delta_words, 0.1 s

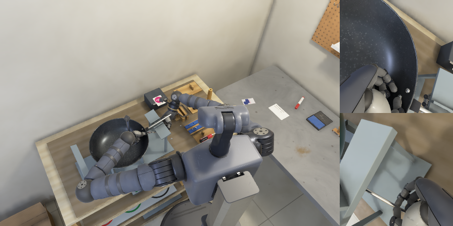R 1 1390 954, 7 41 -91, -62 73 28, 0, tips 18 42 105, 19 56 107, 7 45 63, -11 43 56, -22 42 51. L -126 1311 887, 69 54 49, 71 -63 -31, 3, tips 18 -34 106, 18 -61 107, 7 -43 74, -10 -40 65, -21 -39 59. Base. Camera 1478, 1 78 62, 100 -2 0

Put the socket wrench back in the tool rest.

R right 3 down 1 away 2 tipaway 0t504522486i509470468r501499499l500500500 L left 2 up 1 near 1 tipaway 0 open 1t500500500i500500500m500500500r500500500l500500501 B500500500
